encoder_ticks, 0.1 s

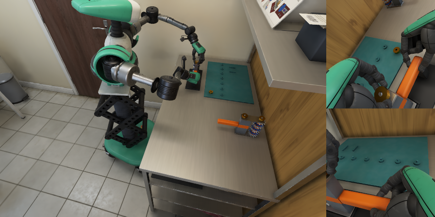R joints 92 31 -110 108 -163 47 -33, 525 67 88, 18 70 -69, 97 -25 -1, 9, tips 15 30 124, 15 63 125, 7 45 63, -10 42 56, -22 42 51. L joints 111 55 -110 99 103 -45 -8, 547 161 161, -1 0 -100, -67 74 0, 21, tips 17 -29 124, 23 -64 125, 6 -66 125, -10 -42 56, -22 -41 51. Torso joints 262. Base. Camera 261 -956 815, 2 70 -71, 100 -4 -1
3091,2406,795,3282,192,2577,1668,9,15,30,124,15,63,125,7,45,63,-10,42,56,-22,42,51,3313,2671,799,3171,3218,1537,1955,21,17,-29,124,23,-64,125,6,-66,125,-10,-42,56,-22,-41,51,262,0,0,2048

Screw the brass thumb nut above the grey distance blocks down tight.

3085,2406,793,3279,186,2574,1671,0,16,47,119,18,47,120,7,45,63,-11,42,56,-21,41,51,3177,2634,962,3035,3386,1384,1551,6,16,-45,119,23,-58,123,6,-58,122,-11,-43,56,-22,-42,51,265,0,0,2048
